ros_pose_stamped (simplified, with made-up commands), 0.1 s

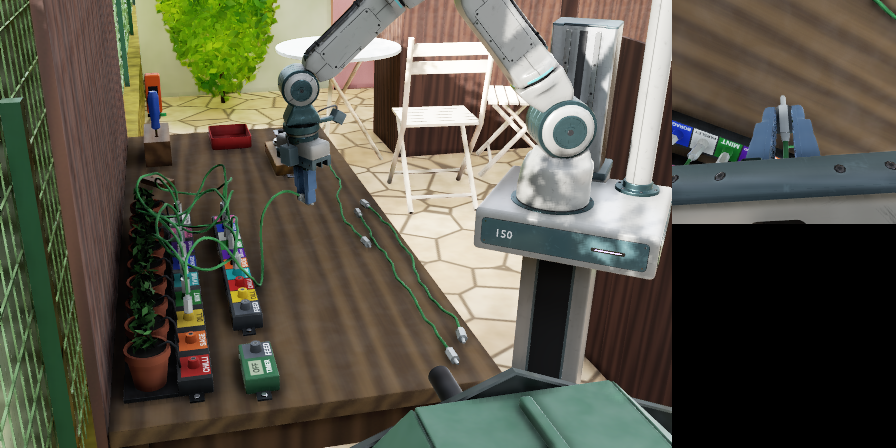R 322 -431 141, -6 2 -100, 39 92 0, 15. Base. Camera 1598 255 699, -83 -40 -39, -44 90 0
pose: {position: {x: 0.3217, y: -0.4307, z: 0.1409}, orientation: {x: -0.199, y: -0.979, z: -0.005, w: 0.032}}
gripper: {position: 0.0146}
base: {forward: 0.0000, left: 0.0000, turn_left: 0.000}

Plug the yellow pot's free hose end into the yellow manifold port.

pose: {position: {x: 0.3789, y: -0.4122, z: 0.1428}, orientation: {x: -0.250, y: -0.966, z: 0.015, w: -0.062}}
gripper: {position: 0.0000}
base: {forward: 0.0000, left: -0.0001, turn_left: 0.000}
